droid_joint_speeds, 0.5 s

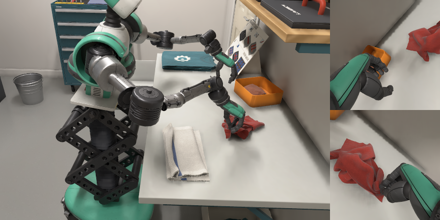R joints 86 54 -88 108 49 -63 61, 563 -174 861, -1 1 -100, 100 4 -1, 0, tips 14 42 123, 21 50 125, 2 47 124, -13 46 122, -28 49 109. L joints 65 45 -52 109 48 -79 39, 561 141 928, 0 0 -100, -98 22 0, 37, tips 15 -21 124, 21 -72 125, 4 -73 126, -13 -73 122, -28 -75 109. Torso joints 220. Base. Camera 340 -1173 1520, -5 86 -51, 100 7 2

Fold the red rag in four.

[0.00, 0.02, -0.01, 0.02, 0.00, 0.00, 0.01, 1.00, 0.000, 0.000, 0.000, 0.000, 0.000, 0.000, 0.000, 0.000, 0.000, 0.000, 0.000, 0.000, 0.000, 0.000, 0.000, 0.00, 0.00, 0.00, 0.00, 0.00, 0.00, 0.00, 0.62, 0.000, 0.000, 0.000, 0.000, 0.000, 0.000, 0.000, 0.000, 0.000, 0.000, 0.000, 0.000, 0.000, 0.000, 0.000, -0.001, 0.000, 0.000, 0.000]
